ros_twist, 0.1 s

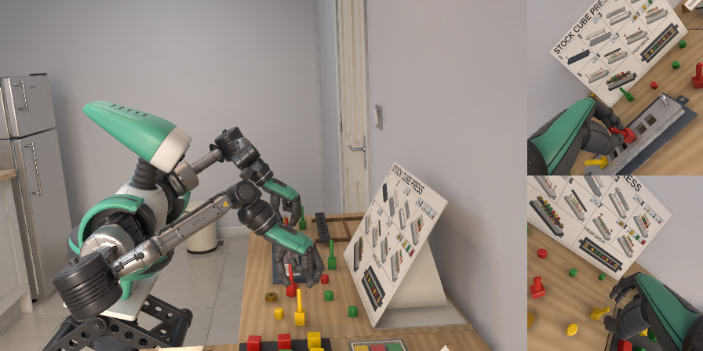R 497 -349 101, 1 0 -100, 100 -6 1, 31, tips 15 24 124, 24 70 125, 7 70 126, -10 40 66, -21 39 60. L 484 4 110, 0 2 -100, -99 15 1, 1, tips 15 -36 125, 23 -54 125, 6 -52 125, -10 -42 59, -22 -40 54. Base. Camera 468 -1352 544, -3 98 -21, 100 1 -7

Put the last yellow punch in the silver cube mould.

right_twist: {linear: {x: 0.000, y: 0.000, z: 0.000}, angular: {x: 0.00, y: 0.00, z: 0.00}}
right_gripper: {position: 0.032}
right_thumb: {thumb_x: 0.000, thumb_y: 0.000, thumb_z: 0.000}
right_index: {index_x: 0.000, index_y: 0.000, index_z: 0.000}
right_middle: {middle_x: 0.000, middle_y: 0.000, middle_z: 0.000}
right_ring: {ring_x: 0.000, ring_y: 0.000, ring_z: 0.000}
right_little: {little_x: 0.000, little_y: 0.000, little_z: 0.000}
left_twist: {linear: {x: -0.001, y: 0.003, z: -0.024}, angular: {x: 0.00, y: 0.00, z: 0.00}}
left_gripper: {position: 0.000}
left_thumb: {thumb_x: 0.000, thumb_y: 0.000, thumb_z: 0.000}
left_index: {index_x: 0.000, index_y: 0.000, index_z: 0.000}
left_middle: {middle_x: 0.000, middle_y: 0.000, middle_z: 0.000}
left_ring: {ring_x: 0.000, ring_y: 0.000, ring_z: 0.000}
left_little: {little_x: 0.000, little_y: 0.000, little_z: 0.000}
cmd_vel: {linear: {x: 0.000, y: 0.000}, angular: {z: 0.00}}
